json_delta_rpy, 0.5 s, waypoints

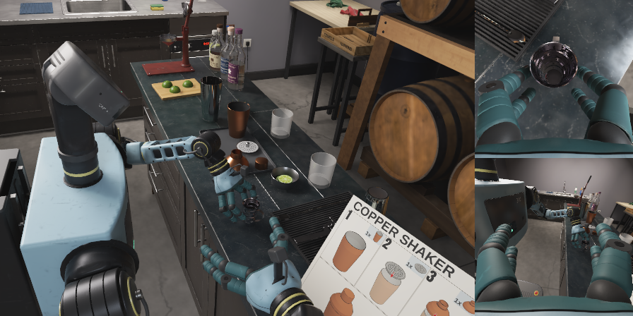R 305 -184 308, -19 98 -7, 98 20 10, 112, tips 19 -66 131, 19 66 131, -19 66 131, -19 -66 131. L 444 188 41, 42 -49 -77, -75 -66 0, 57, tips 19 36 131, 19 -37 131, -19 -36 131, -19 35 131. Base. Camera 131 -642 812, 26 79 -55, 96 -28 6

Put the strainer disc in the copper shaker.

{"right": {"position": {"x": 0.0, "y": 0.1, "z": 0.0}, "rotation": {"roll": -0.1, "pitch": 0.1, "yaw": 0.0}}, "left": {"position": {"x": -12.6, "y": 14.9, "z": 27.9}, "thumb": {"thumb_x": 0.0, "thumb_y": -0.2, "thumb_z": 0.0}, "index": {"index_x": 0.0, "index_y": 0.4, "index_z": 0.0}, "middle": {"middle_x": 0.0, "middle_y": 0.3, "middle_z": 0.2}, "ring": {"ring_x": 0.0, "ring_y": 0.0, "ring_z": 0.1}}, "base": {"forward": 0.0, "left": 0.1, "turn_left": 0.0}}
